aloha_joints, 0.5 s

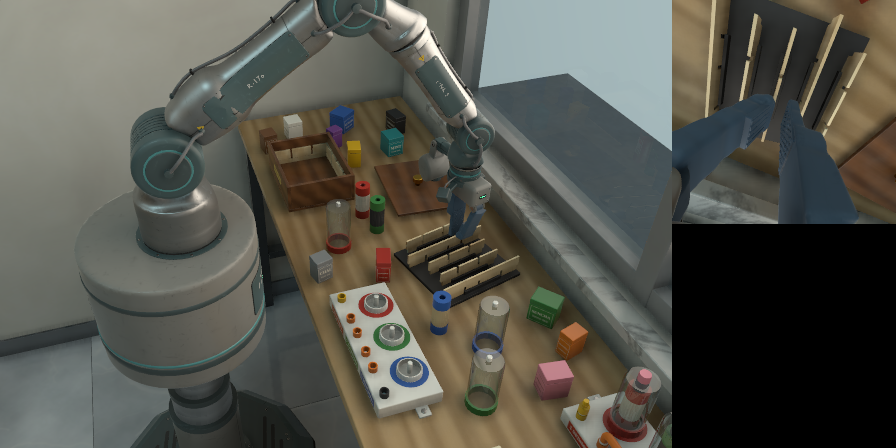R joints -9 48 97 -1 35 -16, 600 86 92, 0 -1 -100, -43 90 0, 12. Torso joints 217. Base. Camera 249 -1014 1000, 6 78 -62, 100 -9 -1
[-0.152, 0.832, 1.700, -0.011, 0.610, -0.286, 0.13, 0.217, 0.000, 0.000, 0.000]

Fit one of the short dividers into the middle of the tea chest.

[-0.142, 0.905, 1.669, -0.017, 0.576, -0.291, 0.13, 0.217, 0.000, 0.000, 0.000]
